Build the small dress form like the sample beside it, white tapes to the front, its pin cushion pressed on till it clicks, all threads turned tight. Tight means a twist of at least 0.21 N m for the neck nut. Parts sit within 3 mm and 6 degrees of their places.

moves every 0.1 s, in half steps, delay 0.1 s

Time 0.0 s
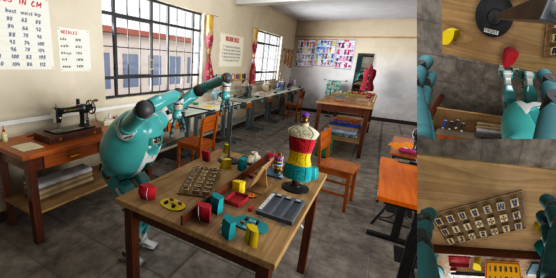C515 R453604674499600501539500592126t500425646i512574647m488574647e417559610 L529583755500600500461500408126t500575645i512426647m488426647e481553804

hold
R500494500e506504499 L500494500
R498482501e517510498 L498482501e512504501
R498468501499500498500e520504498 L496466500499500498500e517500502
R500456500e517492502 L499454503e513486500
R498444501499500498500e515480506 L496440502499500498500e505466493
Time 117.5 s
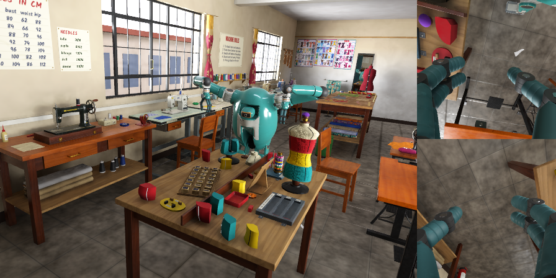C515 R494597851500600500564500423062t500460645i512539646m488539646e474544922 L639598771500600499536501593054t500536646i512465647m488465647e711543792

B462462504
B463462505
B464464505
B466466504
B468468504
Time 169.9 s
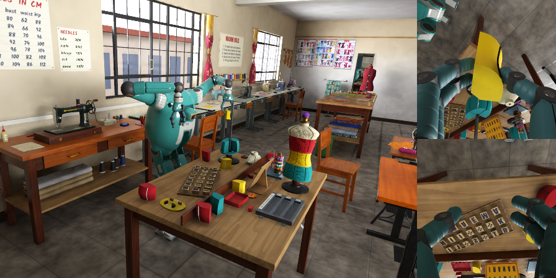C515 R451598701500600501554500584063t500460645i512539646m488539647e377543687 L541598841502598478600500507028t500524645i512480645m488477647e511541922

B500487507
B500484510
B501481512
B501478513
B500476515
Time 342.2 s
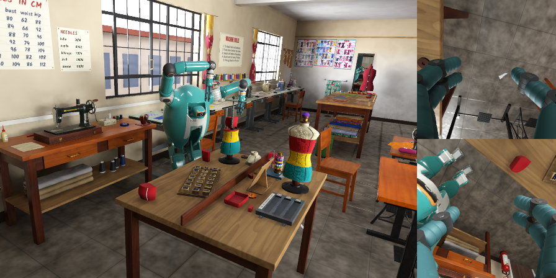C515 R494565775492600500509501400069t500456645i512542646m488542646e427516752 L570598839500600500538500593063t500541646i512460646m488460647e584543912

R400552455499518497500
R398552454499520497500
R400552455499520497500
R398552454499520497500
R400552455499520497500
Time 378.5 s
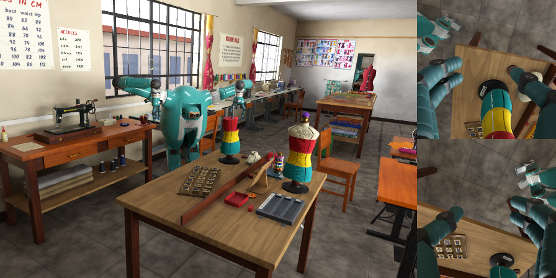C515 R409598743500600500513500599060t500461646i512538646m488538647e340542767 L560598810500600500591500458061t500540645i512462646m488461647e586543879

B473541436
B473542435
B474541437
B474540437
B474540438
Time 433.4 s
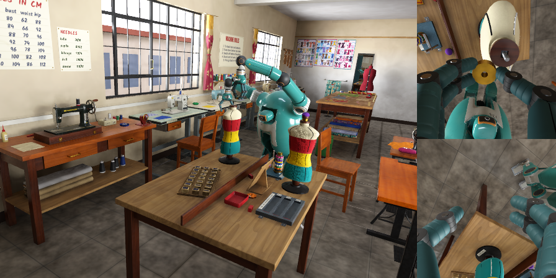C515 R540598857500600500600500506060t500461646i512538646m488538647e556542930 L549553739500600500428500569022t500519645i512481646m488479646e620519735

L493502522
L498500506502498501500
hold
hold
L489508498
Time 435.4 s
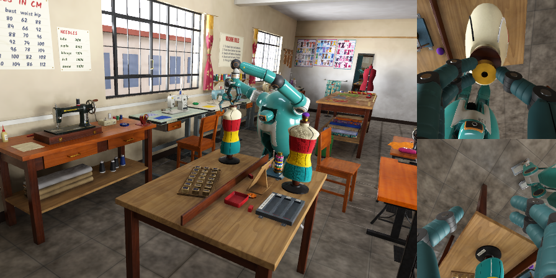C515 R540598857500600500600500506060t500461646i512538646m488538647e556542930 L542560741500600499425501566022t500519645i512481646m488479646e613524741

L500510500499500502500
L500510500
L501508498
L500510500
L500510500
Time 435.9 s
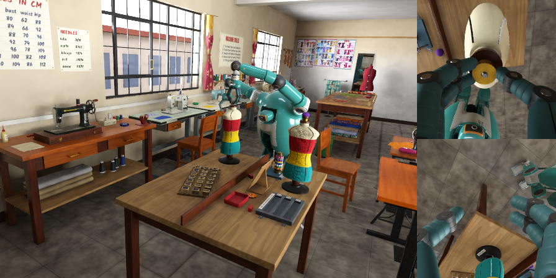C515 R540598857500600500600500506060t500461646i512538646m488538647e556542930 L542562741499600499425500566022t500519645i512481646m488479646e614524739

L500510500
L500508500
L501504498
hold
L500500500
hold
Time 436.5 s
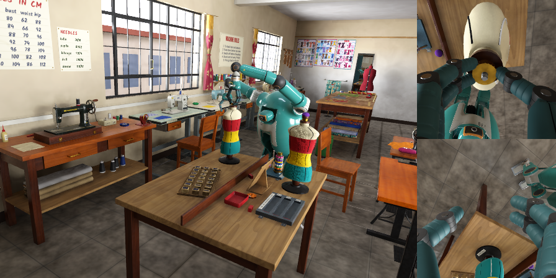C515 R540598857500600500600500506060t500461646i512538646m488538647e556542930 L542564741499600499425500566022t500519645i512481646m488479646e614525738

hold
hold
hold
L500500500500546500500
L499500502500592500500
L499500502500610500500
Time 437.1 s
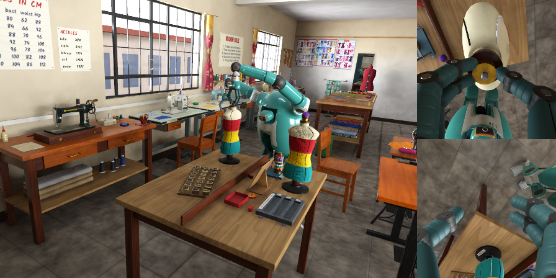C515 R540598857500600500600500506060t500461646i512538646m488538647e556542930 L542564741499600499442500582022t500519645i512481646m488479646e614525737

L502500501499612502500e504502491
L502500501499612502500
L500500500500612500500
L500500500500612500500
L500500500500612500500e497506498
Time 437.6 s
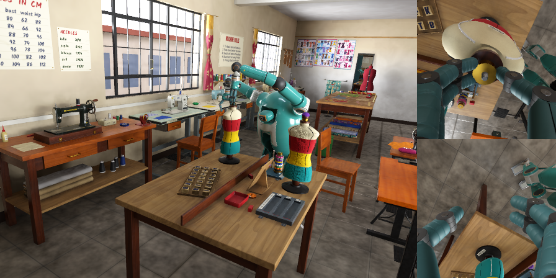C515 R540598857500600500600500506060t500461646i512538646m488538647e556542930 L542564742498600500541500591022t500520645i512482646m488479646e614528735

L500500500498612499500
L500500500498612499500
L500500500500610500500
L500500500500612500500e497504501
L498500499500614500500
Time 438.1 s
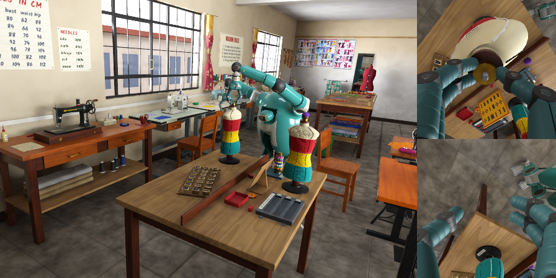C515 R540598857500600500600500506060t500461646i512538646m488538647e556542930 L543564742500600501599500511022t500520645i512482646m488480646e613530734

L498500499500614500500
L498500499500612500500
L498500499499612502500e497502501
L498500499500612500500
L498500499500612500500
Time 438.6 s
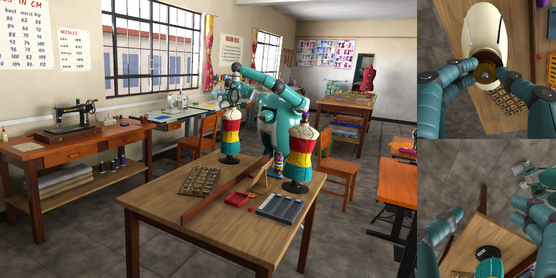C515 R540598857500600500600500506060t500461646i512538646m488538647e556542930 L543564741501600501559500419022t500520645i512482646m488480646e612532734

L497500501500612500500
L497500501500610500500e496502502
L497500501500612500500e499494504
L497500501499612502500e501488503
L497500501499612502500
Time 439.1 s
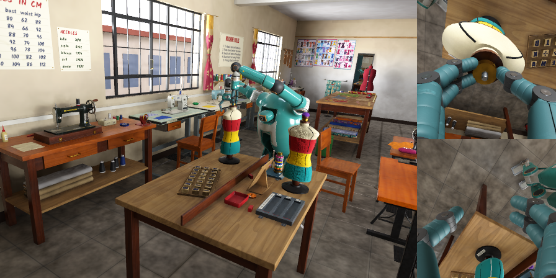C515 R540598857500600500600500506060t500461646i512538646m488538647e555542930 L543564740501600500460500408022t500520645i512482646m488480646e611533735

L497500501500612500500
L496500502498614499500
L496500502498604499500e499500504
L499500502500566500500
hold
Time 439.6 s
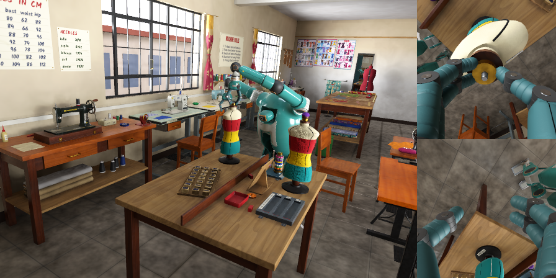C515 R540598857500600500600500506060t500461646i512538646m488538647e556542930 L542564741501600498402500482022t500519645i512481646m488479646e611533735

L500500500500504500500
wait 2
Lt500492497i500505499m500506499
Lt500497499i500502500m500502500
Lt500501500i500499500m500499500
Lt500502500i500498500m500498500
Lt500503500i500497500m500497500
Lt500504500i500496500m500496500
Lt500505500i500494500m500495500
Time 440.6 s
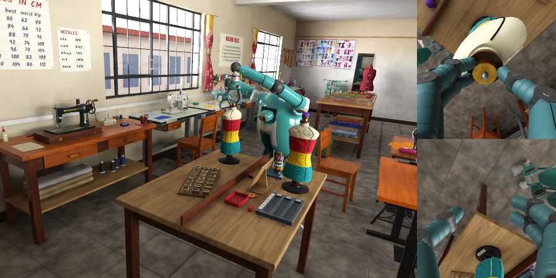C515 R540598857500600500600500506060t500461646i512538646m488538647e556542930 L542564741500600498401500487028t500522646i512479647m488476646e611533735

Li500496500m500498500
hold
hold
L500500500500492500500
L499500502502456501500
L501500503503416502500
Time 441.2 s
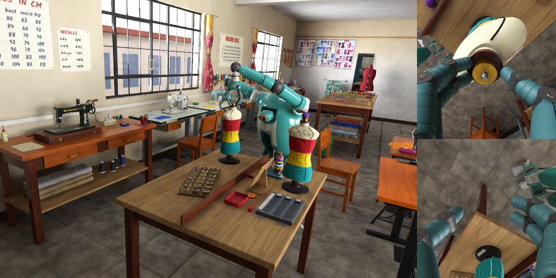C515 R540598857500600500600500506060t500461646i512538646m488538647e556542930 L542564741500600498401500484036t500527646i512474647m488474647e611533735

L502500501504396501500
L500500500503392499500e503492502
L500500500500392500500
L500500500500390500500
L503500499500390500500
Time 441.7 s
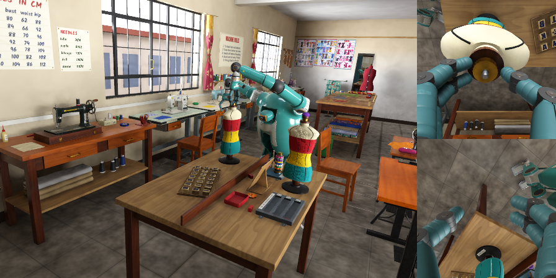C515 R540598857500600500600500506060t500461646i512538646m488538647e556542930 L542564741500600500451500413036t500527646i512474647m488474647e612532734

L503500499501390498500e504492501
L502500501501392498500
L500500500500392500500
L500500500500390500500e506490502
L502500501500392500500
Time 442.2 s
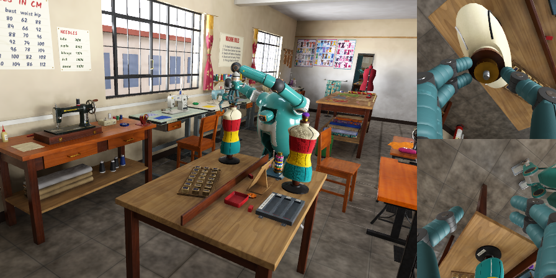C515 R540598857500600500600500506060t500461646i512538646m488538647e556542930 L542564741500600500549500413036t500527646i512474647m488474647e613530734

L502500501500392500500
L502500501500392500500
L502500501500392500500e502488504
L499500502500392500500
L499500502500392500500
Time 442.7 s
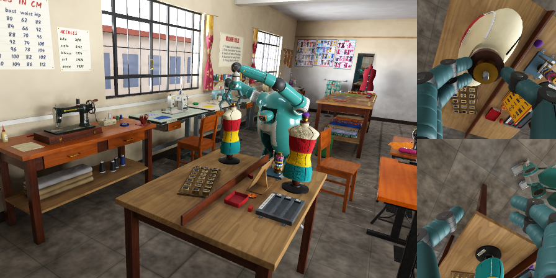C515 R540598857500600500600500506060t500461646i512538646m488538647e556542930 L543564741500600500600500496036t500527646i512474647m488474647e614528735

L499502502502392501500
L499500502502392501500e504488505
L499500502501392498500
L499498502501392498500
L499502502500392500500
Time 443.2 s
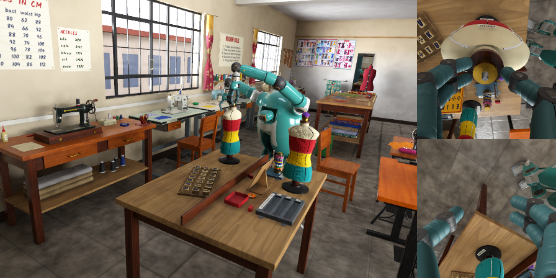C515 R540598857500600500600500506060t500461646i512538646m488538647e556542930 L543564742500600500557500582036t500527646i512474647m488474647e614526737

L498500499500390500500e506486506
L498500499500392500500
L500500500500392500500
L500498500500392500500
L499500497500390500500e501488510
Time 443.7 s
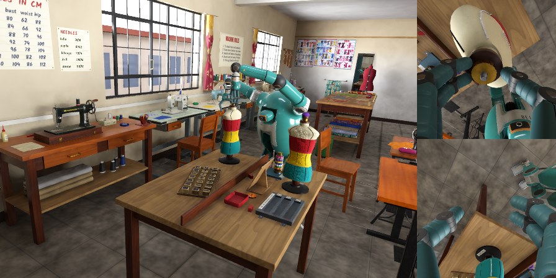C515 R540598857500600500600500506060t500461646i512538646m488538647e556542930 L542564742500600500461500592036t500527646i512474647m488474647e615524738

L498502499500398500500t500495500i500504500m500504500
L500500500500438500500t500488500i500512500m500512500
L500502500500478500500m500512500
L498500499500496500500t500498499i500502499m500502499
Lt500495497i500504497m500501498
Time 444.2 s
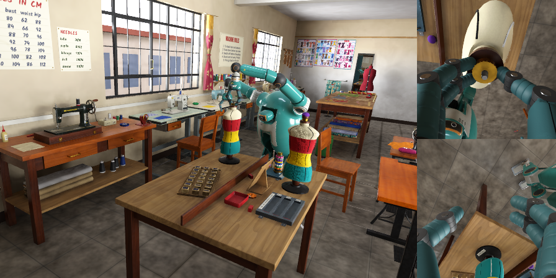C515 R540598857500600500600500506060t500461646i512538646m488538647e556542930 L542564741500600500411500546023t500520646i512479648m488481647e615522739

Lt500492495i500507496m500504497
L500500500500508500500t500494497i500505498m500503499
L500498500500546500500t500493498i500508498m500506499
L500498500500586500500
L500498500500604500500m500505499e499508494
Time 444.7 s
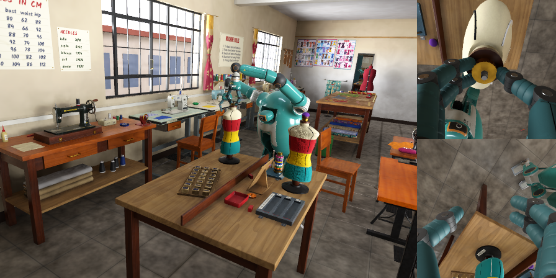C515 R540598857500600500600500506060t500461646i512538646m488538647e556542930 L542565742500600500419500558023t500520645i512479646m488480646e615523739

L500498500500608500500t500492497i500510497m500506498
L500498500500610500500t500490497m500507498
L500500500502610501500t500489496i500511497e502504494
L500500500501610503500
L499498502499608502500
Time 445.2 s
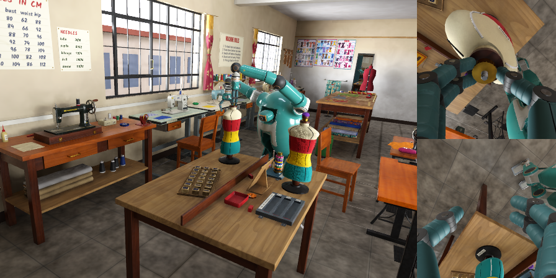C515 R540598857500600500600500506060t500461646i512538646m488538647e556542930 L543565742500600500504500600022t500519645i512479646m488481646e615525737

L499498502500610500500
L497500501500610500500e497508498
L499498502500610500500
L499498502500610500500
L497500501500610500500
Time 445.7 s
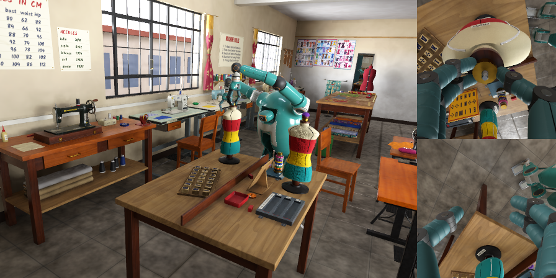C515 R540598857500600500600500506060t500461646i512538646m488538647e556542930 L543565741500600500587500550022t500520645i512479646m488481646e614527735

L499498502500612500500e500504500
L499498502500610500500
L499498502500608500500
L499500502500610500500
L499498502500610500500e497504501
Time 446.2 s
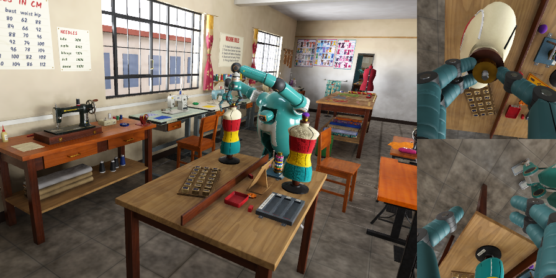C515 R540598857500600500600500506060t500461646i512538646m488538647e556542930 L543565741500600500588500452022t500520645i512480646m488481646e613529734

L499498502500610500500
L498498503500608500500
L499498502500610500500t500490496i500509497m500505498
L499500502500610500500t500489496i500510497m500506498e499502502
L499500502500608500500t500490497i500508498m500505499
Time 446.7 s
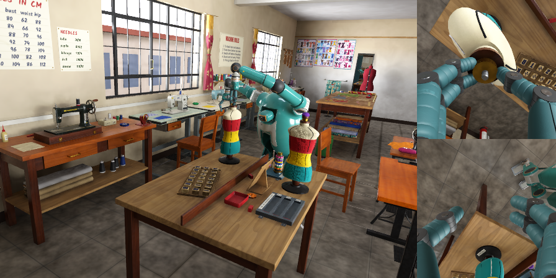C515 R540598857500600500600500506060t500461646i512538646m488538647e556542930 L542565741500600500505500400022t500520645i512480646m488481646e612532734

L499498502500610500500t500492498i500507498m500503499
L499498502500608500500
L499500502500610500500e502502501
L499500502500610500500
L499498502499602502500
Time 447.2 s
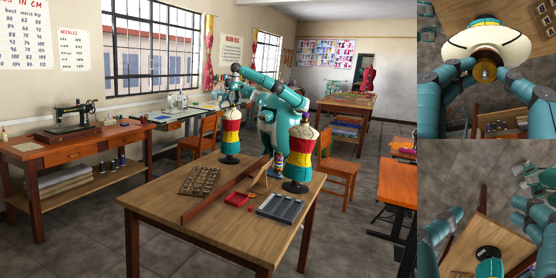C515 R540598857500600500600500506060t500461646i512538646m488538647e556542930 L542565741500600500418500443022t500520645i512479647m488481646e611533734

L500500500500564500500
L500500500500524500500
hold
hold
Lt500495498i500506498
